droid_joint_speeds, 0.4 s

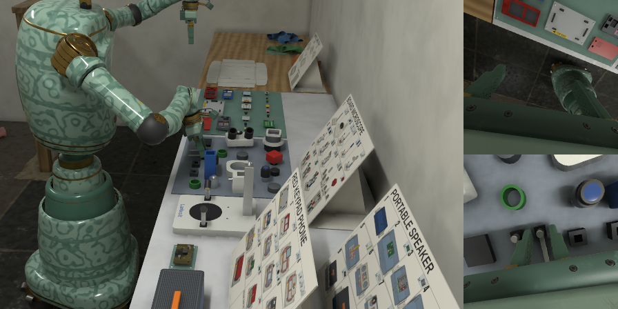R joints 62 31 -79 110 75 -109 118, 467 -113 28, 30 -4 -95, -14 -99 0, 28. L joints 74 72 -39 100 158 -161 95, 437 457 294, 0 0 -100, 0 -100 0, 110. Torso joints 286. Base. Camera 388 -1740 826, 10 89 -44, 99 -10 3

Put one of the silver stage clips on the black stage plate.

[0.00, 0.00, 0.00, -0.01, 0.01, 0.00, 0.00, 1.00, 0.00, 0.00, 0.00, 0.00, 0.00, 0.00, 0.00, 0.00, 0.000, 0.000, 0.000, 0.000]
